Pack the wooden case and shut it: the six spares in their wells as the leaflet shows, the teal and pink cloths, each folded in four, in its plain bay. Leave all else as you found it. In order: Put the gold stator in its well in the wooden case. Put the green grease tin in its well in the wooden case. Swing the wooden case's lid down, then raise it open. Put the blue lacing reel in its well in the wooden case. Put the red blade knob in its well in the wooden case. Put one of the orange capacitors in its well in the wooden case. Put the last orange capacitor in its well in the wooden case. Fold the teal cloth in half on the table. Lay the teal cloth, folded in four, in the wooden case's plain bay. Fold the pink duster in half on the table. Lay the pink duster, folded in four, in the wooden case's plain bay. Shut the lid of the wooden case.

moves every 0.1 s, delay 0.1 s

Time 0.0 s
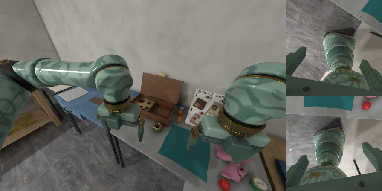C534 R546577285500600501597500477110e614530264 L479576302501600499597499477110e408528313 E514534

hold
B501500498
B503501492
R500500500 L500500500 B507502484
B510502475
B514502467
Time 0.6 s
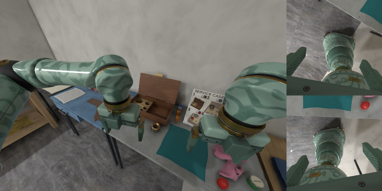C534 R546577285500600501597500477110e614530265 L479576302501600500597499477110e407528312 E514534

B517503460
B520504454
B522504447
B524505442
B526505438
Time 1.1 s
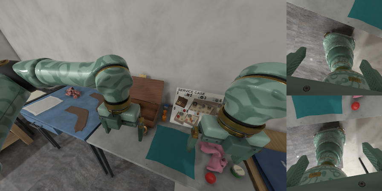C534 R546577285500600501597500477110e613530265 L479576302501600499597499477110e406528309 E514534

B528505434
B529504432
B529505430
B529505429
B529505430
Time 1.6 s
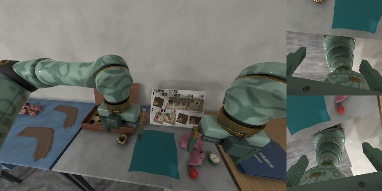C534 R546577285500600500597500477110e614530264 L479576302500600499597499477110e408528312 E514534

L500499499 B529505431
B528505434
B526504438
B524504442
B522504447
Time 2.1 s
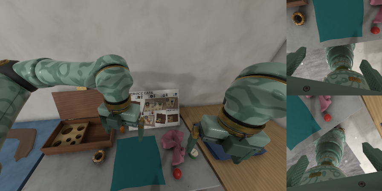C534 R546577285500600500597500477110e613530265 L479576302501600499597499477110e406528309 E514534

B520504453
B517504460
B514503467
B511502475
B507501483
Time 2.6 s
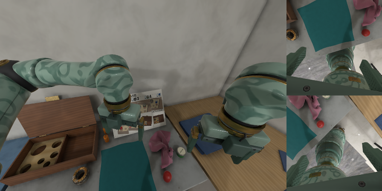C534 R546577285500600500597500477110e614530264 L479576302500600499597499477110e407528311 E514534

B503501491
hold
hold
hold
hold
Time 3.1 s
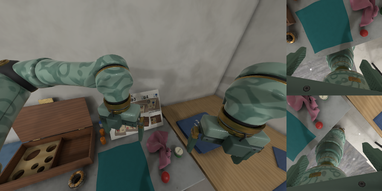C534 R546577285500600501597500477110e614530264 L479576302501600500597499477110e408528313 E514534

hold
hold
hold
R500503500 L500503500
R500510500e501499499 L500510500e500504500
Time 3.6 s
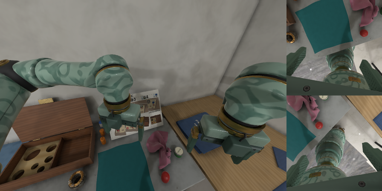C534 R546577285500600501597500477110e614530264 L479576302501600500597499477110e408528313 E514534

R500517500e501502499 L500517500e500508501
R500517500e501507500 L500517500e500512502
R500511500e501505500 L500511500
Re499500500 L500504499
hold
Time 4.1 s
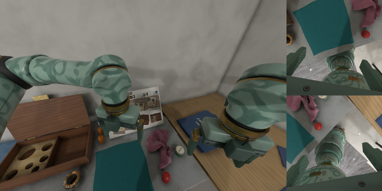C534 R545576283500600500597500477110e614525261 L478576300500600499597499477110e407525311 E514534

L499500498
hold
hold
E500504
E500523
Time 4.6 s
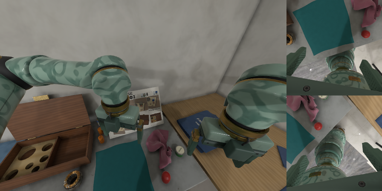C534 R545577283500600500597500477110e614524261 L478576300501600500597499477110e407525311 E514534

E500549
E500568
E500565
E500543
hold
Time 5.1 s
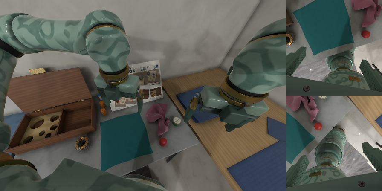C549 R545571285500600500597500477110e614519264 L478571302501600499597499477110e407520314 E514549

hold
hold
hold
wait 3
R499500499500501501500
R497500497499502503500
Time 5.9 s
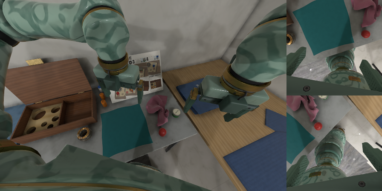C551 R545570286500600500597500477110e614518265 L478570303501600500597499477110e407519314 E514552

R494501495497503505500e503501497
R490502493495505507500e504502497
R486501491494507510500e504503496
R482500489492509513500e506507495
R479498488490511516500e506508494
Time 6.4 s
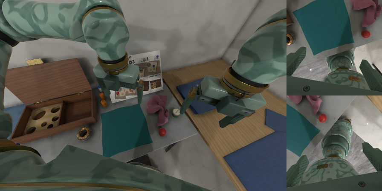C551 R540571283486599493594511468110e615520264 L478570303501600500597499477110e407519314 E514552

R477495488487514518500e509510493
R473490489485517520500e509510491 Le500500500
R470486490483521522500e510512490
R469480493480524524500e510512488 Le501498499
R470473498476527526500e511512486
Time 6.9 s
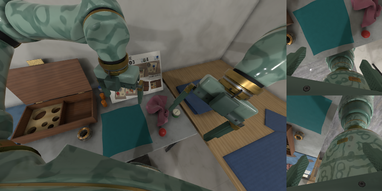C551 R526567277449583478572527436110e619524260 L478570303501600499597499477110e407519314 E514552

R471465506473530527500e512514485
R475461515470533528500e510513485
R483458526466535529500e511515483
R493457537462537529500e511516482
R505460548459539530500e509513481
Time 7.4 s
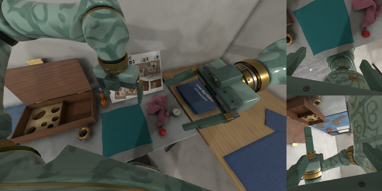C551 R514547284408536488513500401110e624530253 L478570303501600500597499477110e407518314 E514552

R517467557457540530500e509512480
R531478564454541531500e509514479
R546492566452541531500
R559508564451541531500
R568524557452541531500
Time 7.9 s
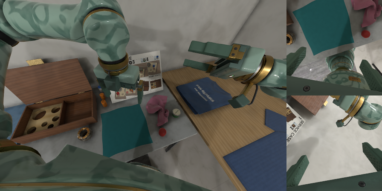C551 R528536316412499547472421446110e629537243 L478570303501600499597499477110e407519314 E514552

R574540546452542530500
R578553532453542529500e505508478
R578564516454541527500e505509477
R574571499455540525500
R568572482457540523500
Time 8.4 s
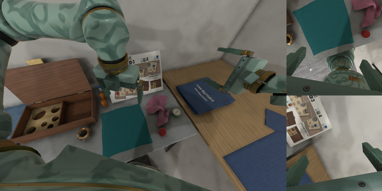C551 R570565334465534588523413543110e633541229 L478570303501600499597499477110e407518314 E514552

R560571467459538520500
R551567456461536517500
R542560448463534515500
R533551443466531512500
R526542440468527510500
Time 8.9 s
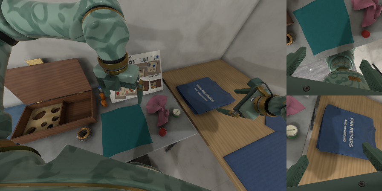C551 R594596315495578562574461555110e634542220 L478570303501600500597499477110e407518314 E514552

R519534441471524508500
R514526444474521506500
R510519450477518504500
R507514456480515503500
R505509462483512503500
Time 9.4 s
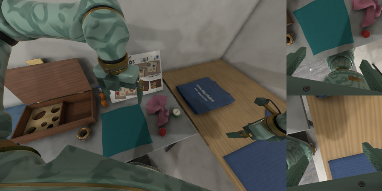C551 R603611286501598520594492532110e634541213 L478570303501600499597499477110e407519314 E514552

R503506470486509502500
R502504478489507501500
R501502486493505501500
R501500493
hold
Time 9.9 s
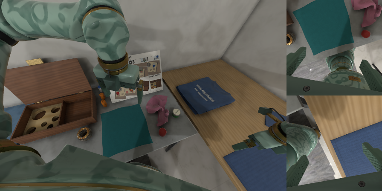C551 R605613274500600500598500519110e633541210 L478570303501600500597499477110e407518314 E514552

R500500499
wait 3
L500500498499499499500
L501502494496497498500e497502499
L503504490493495497500e495505500
L504505486489492495500e492507498
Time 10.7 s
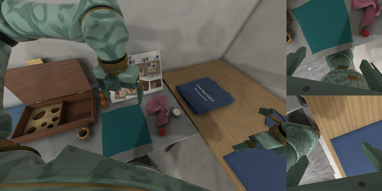C551 R605613274500600500598500520110e633541210 L478570302502600497598498479110e406519314 E514552

L506504482486489493500e489509497
L508504478483486492500e488512497
L510501475479483492500e486513496
L513498472475480491500e483514494
Re500502500 L516493473471476491500e482517491
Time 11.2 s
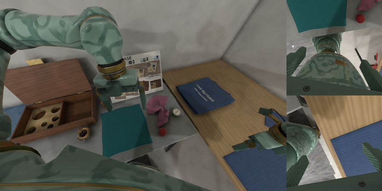C551 R605614274500600500598500520110e633541210 L482572292518594472598483504110e401524313 E514552

L519487474467471491500e481519491
L521481479463467493500e480519489
L523474487459464494500e478517486
L524470499455461495500e478518484
L523469513450458497500e477519482
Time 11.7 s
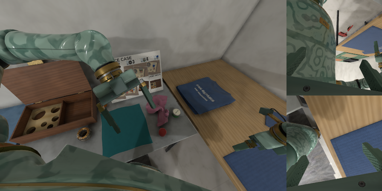C551 R605613274500600500598500520110e633541210 L493564281555561443577490563110e391533307 E514552

L520470529446456499500e475518479
L514477545443454501500e476515477
L505488558441453502500
L494502568439453503500
L481519573437452503500
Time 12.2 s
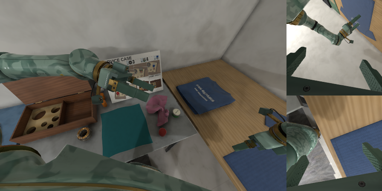C551 R605614274500600500598500520110e633541210 L501552299595512472513567573110e379541297 E514552

L468536572437452504500
L455552564439452504500
L443564551441452504500
L433572534443453505500
L427576515446453506500
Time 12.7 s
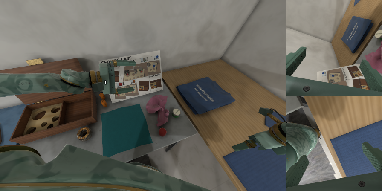C551 R605614274500600500598500520110e633541210 L482573333587525542490593464110e369544282 E514552

L424575496450454507500
L425569480454457508500
L428560467458460510500
L433550458462463511500
L440540452466466511500
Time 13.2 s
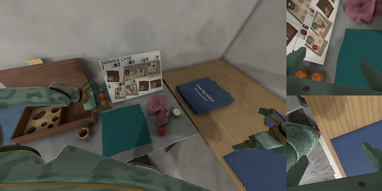C551 R605613274500600500598500520110e633541210 L440612327537581546546527415110e363540266 E514552

L448530450471470511500
L456521451475475511500
L464514456478479510500
L471509462482483509500
L478505470486487507500
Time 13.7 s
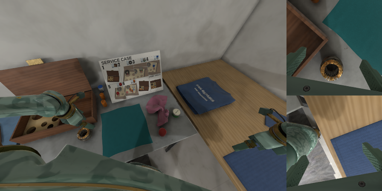C551 R605614274500600500598500520110e633542210 L416625302507599512580502440110e361536259 E514552

L485502478490491505500
L492501487495495503500
L497500495
L499500499499500501500
hold
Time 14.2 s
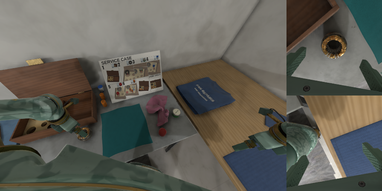C551 R605614274500600500598500520110e633542210 L411626294500600501586500450110e361535257 E514552

hold
L500507500500500500494
L500516501500500500484
L501526502
L501531502500500499494
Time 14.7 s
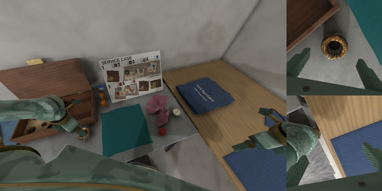C551 R605614274500600500598500520110e633542210 L411630294500600500586500450094e361536260 E514552

L501529500
L500524500501500500496
L500519500
L500515500
L500508500
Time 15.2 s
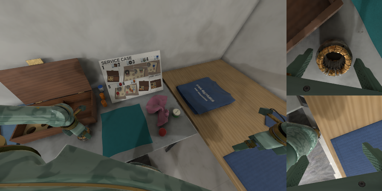C551 R605613274500600500598500520110e633541210 L411645295500600500586500450084e363544268 E514552

hold
hold
L500500499500500500460
L500500500500500500460
L500500500500500500460
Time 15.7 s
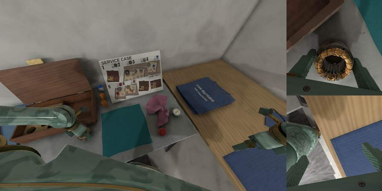C551 R605614274500600500598500520110e633542210 L411646295500600500586500450073e364544268 E514552

L499500500500500500490
L499500500500500500490
L500500500500500500490
L500498500
L500488500
L499475500
L497460501
L492450503
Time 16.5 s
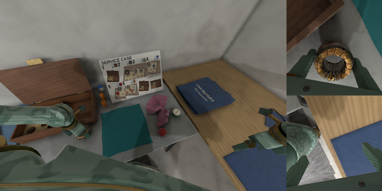C551 R605613274500600500598500520110e634541210 L411642295500600500586500450073e363542266 E514552

L477457508
L461472514e497482469
L451487518
L447496518
L446499518499500501500
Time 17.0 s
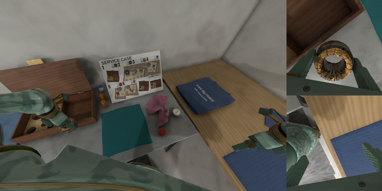C551 R605614274500600500598500520110e634542210 L393624301501600500586499450073e360530249 E514552

L446499519
L446498519e500504500
L446498518e500505503
L447499518e500507507
L446499518e500510512
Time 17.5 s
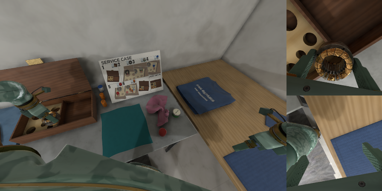C551 R605613274500600500598500520110e634541210 L367624310501600500586499450073e360530249 E514552

L447499519
L446498519
L447499518
L448500518500500500500
L456507515
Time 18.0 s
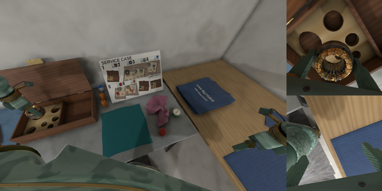C551 R605613274500600500598500520110e634541210 L338624319501600500586499450073e361536259 E514552

L467515511
L482520506
L494520502
L500513499
hold
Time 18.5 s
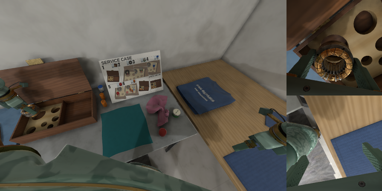C551 R605613274500600500598500520110e634541210 L323633324501600501586500450073e367547275 E514552

hold
hold
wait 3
L501497500
hold
hold
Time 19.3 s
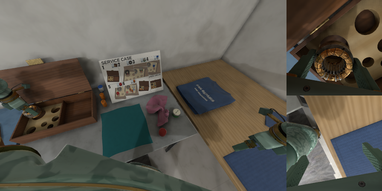C551 R605613274500600500598500520110e634541210 L323634324501600500586500450073e367548275 E514552

hold
L500503500
L500508501
L501509501
L500508500
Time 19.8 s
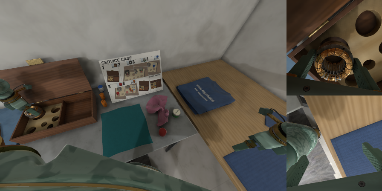C551 R605613274500600500598500520110e634541210 L324637324501600501586500450073e368549277 E514552

L500508500
L500509499
L501509500
L500508499
hold
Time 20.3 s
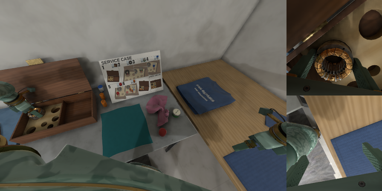C551 R605613274500600500598500520110e634541210 L324642325501600501586500450073e370554280 E514552

L500499499
hold
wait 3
L499498500
hold
hold
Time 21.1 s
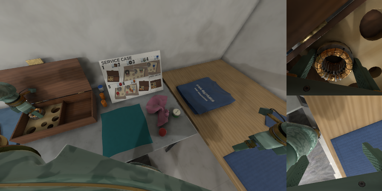C551 R605613274500600500598500520110e634541210 L323643324500600500586500450073e371556281 E514552

hold
R493502507501498500500 L500499499500500500510
R484504517502496501493 L500499499500500500508
R475507528504493502500
R468509536506491502493 L500499501
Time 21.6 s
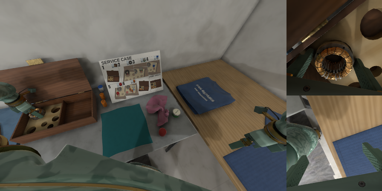C551 R601615279499600502597501524103e633544218 L323643324500600501586500450081e371556281 E514552

R463511540506491502500 L500490501
R462511540506491503495 L501478500
R462510540506490503500 L506465499
R462510540507490503496 L515460498
R462510541507490503500 L530468497500501500500
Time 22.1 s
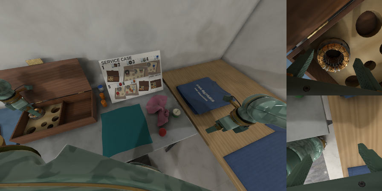C551 R583620297493599510592502539093e630551236 L324635325500600500586500450081e367548275 E514552

R463510541507490503495 L544481496500502500500
R462510541507490503500 L552488496500503500500
R462510540507490503495 L553491496
R463510539507490502500 L553492496499502499500
R465509538507491502500 L554492495499503499500e498495490
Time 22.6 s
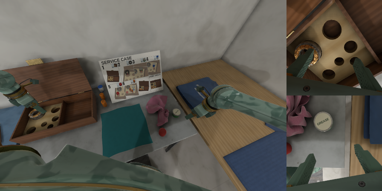C551 R563626318485597519583502555079e619560256 L346624323499600501585501447081e361536260 E514552

R472507530505493502500 L554492495e498498491
R481505520504495502500 L553492495500502499500
R491502511 L553491495500502499500
L554491495499503499500
L554491496500503500500
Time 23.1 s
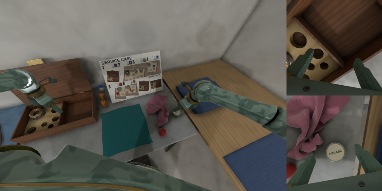C551 R550630332479595525577500564079e609566267 L377619321500600500582500443081e361535258 E514552

R500499500 L553492496500502500500
L552492496500502499500
L552492496499502499500
L552491496500502500500
L549492496500502500500
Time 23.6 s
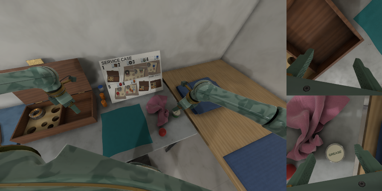C551 R550630332479595525577500564079e609566267 L403615320500600500580500440081e362538265 E514552

L538494497500502499500
L526495498
L513497498
L505499499
hold
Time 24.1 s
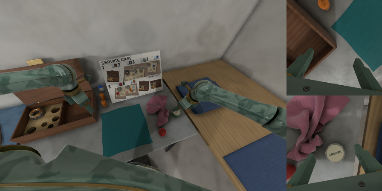C551 R550630332479595525577500564079e609566267 L420613319500600500579500438081e366542275 E514552

hold
R500510498500500500495
R500521496500499500489
R500528496
R501529497500500500495
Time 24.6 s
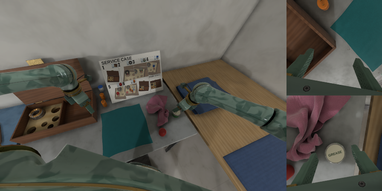C551 R550635332479595525576500565068e607570266 L421613319500600500579500438081e366542275 E514552

R501526498
R500521498
R500511499
hold
hold
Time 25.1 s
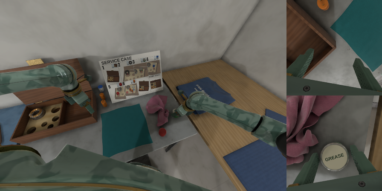C551 R550646331479595524576500564063e605574265 L421613319500600500578500438081e366542275 E514552

R500500499500500500460
R500500500500500500460
R500499500500500500460
R500499500500500500490
R500499500501500500490
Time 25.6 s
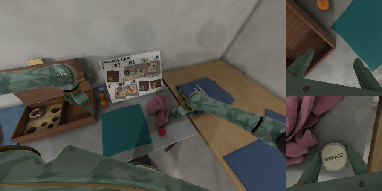C551 R550646331479595524576500564052e605574265 L421613319500600500579500438081e366542275 E514552

R500500500501500500490
R500498499500500500500
R500488499
R500475500
R498460502500501500500
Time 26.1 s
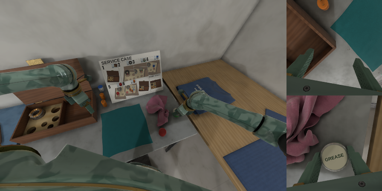C551 R550641331479595525576500564052e607572265 L421613319500600500578500438081e366542275 E514552

R496452505500503500500
R488458515500508500500
R480470526500514500500e482484527
R474484532500518500500
R473493534500519500500
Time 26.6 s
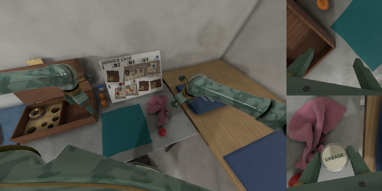C551 R544623339483595528585500552052e605564271 L421612319500600500578500438081e366542275 E514552

R473497534501520500500 L500499499
R474498532501519500500
R478499527501516499500
R483499521501512499500
R491499511501507500500
